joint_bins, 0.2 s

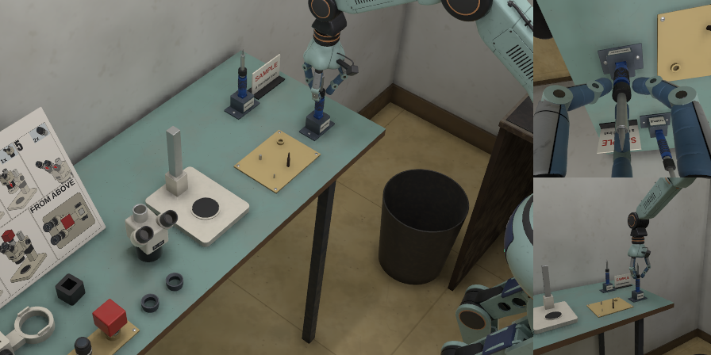R joints 11 42 74 2 56 -49, 583 -113 922, 0 1 -100, 80 60 1, 27, tips 0 -21 146, 19 11 147, -19 11 146. Torso joints 278. Camera 82 1291 2156, 28 -63 -72, -90 -44 3

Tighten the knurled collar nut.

129 129 127 129 129 48 48 128 128 128 128 128 128 128 128 128 128
